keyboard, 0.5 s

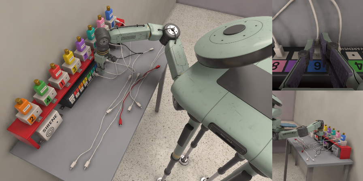R -202 844 792, -14 99 6, -40 0 -92, 13. Base. Camera 894, 0 80 60, 100 0 0

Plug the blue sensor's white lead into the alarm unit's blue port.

> a10 w4 x13
